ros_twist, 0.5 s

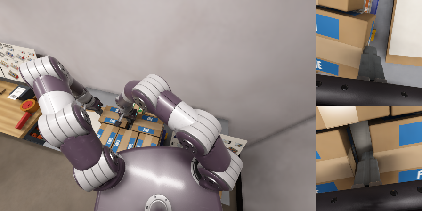R 354 175 272, 2 6 -100, 24 97 7, 0. L 401 362 274, -2 -16 -99, 24 96 -16, 0. Base. Head 0 58. Camera 11 3 995, 53 0 -85, 0 -100 0

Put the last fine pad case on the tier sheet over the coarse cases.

right_twist: {linear: {x: -0.002, y: -0.008, z: 0.067}, angular: {x: 0.00, y: 0.00, z: 0.00}}
right_gripper: {position: 0.000}
left_twist: {linear: {x: 0.002, y: 0.008, z: -0.012}, angular: {x: 0.00, y: 0.00, z: 0.00}}
left_gripper: {position: 0.000}
cmd_vel: {linear: {x: 0.000, y: 0.000}, angular: {z: 0.000}}
head: {pan: 0.00, tilt: 0.00}
